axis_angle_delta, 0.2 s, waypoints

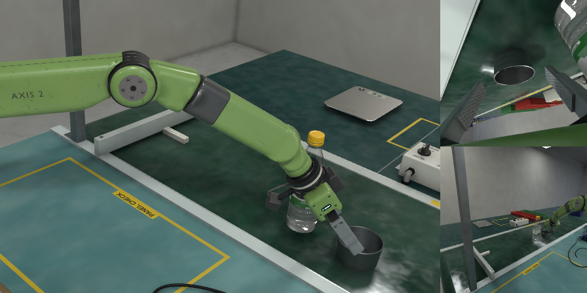R 716 79 74, 61 6 -79, -11 99 0, 104. Camera 383 -752 698, 9 87 -48, 100 -6 7

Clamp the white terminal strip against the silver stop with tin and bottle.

position: 1.6 0.2 -1.4; rotation: 0.12 -0.99 0.00 6.0
